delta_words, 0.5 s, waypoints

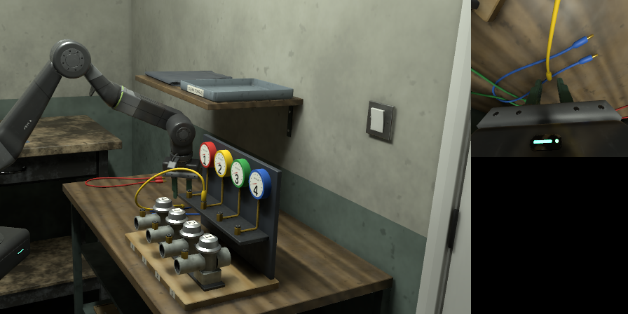R -142 590 1652, 2 98 19, -99 -1 12, 31. Base. Camera 648, 1 27 96, 100 -5 0

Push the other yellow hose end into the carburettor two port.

R right 1 down 28 away 6 tipaway 0 close 12 B500500500
